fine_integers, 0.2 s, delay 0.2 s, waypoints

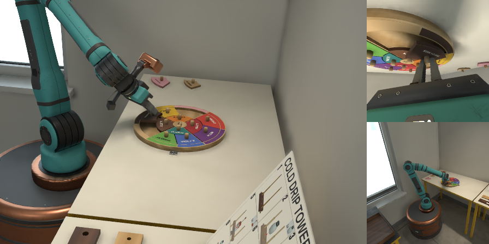R 443 40 53, 33 57 -75, -91 40 -10, 13. Base. Camera 1132 -1115 687, -39 80 -45, 88 46 6
44282,4041,5284,-13883,20291,4031,1260,0,0,0

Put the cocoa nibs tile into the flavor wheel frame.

44225,3892,4981,-13882,20291,4030,0,0,-6,1
